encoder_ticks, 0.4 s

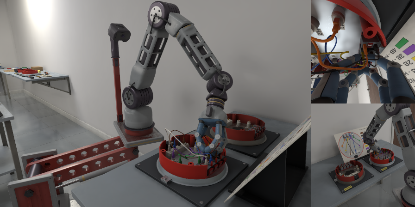R joints 65 21 119 -61 44 42, 396 -528 80, -47 -44 -77, 55 -83 14, 13, tips 18 -13 147, 18 17 145, -18 5 146, -18 -4 146. Torso joints 285. Base. Camera 23 -1037 414, 34 90 -27, 93 -36 -2
2783,2291,3402,1353,2552,2527,13,18,-13,147,18,17,145,-18,5,146,-18,-4,146,285,0,0,2048

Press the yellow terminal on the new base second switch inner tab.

2787,2301,3394,1354,2555,2529,12,18,-13,147,18,13,147,-18,-46,93,-18,48,92,285,0,0,2048
